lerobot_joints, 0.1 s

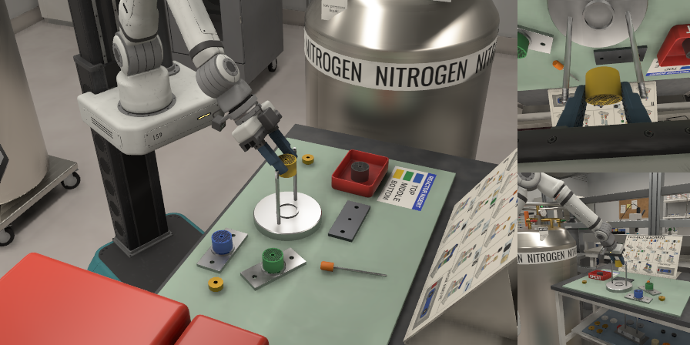R joints 10 25 107 60 25 -85, 686 -27 161, 58 27 -77, -42 91 0, 41. Torso joints 496. Base. Camera 1519 -741 900, -65 50 -57, 64 77 -5
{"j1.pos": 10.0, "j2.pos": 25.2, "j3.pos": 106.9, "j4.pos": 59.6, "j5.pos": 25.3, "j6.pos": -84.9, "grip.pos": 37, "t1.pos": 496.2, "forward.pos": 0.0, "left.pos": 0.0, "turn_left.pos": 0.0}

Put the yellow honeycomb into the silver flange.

{"j1.pos": 10.0, "j2.pos": 28.0, "j3.pos": 108.4, "j4.pos": 68.1, "j5.pos": 23.4, "j6.pos": -94.3, "grip.pos": 32, "t1.pos": 496.1, "forward.pos": 0.0, "left.pos": 0.0, "turn_left.pos": 0.0}
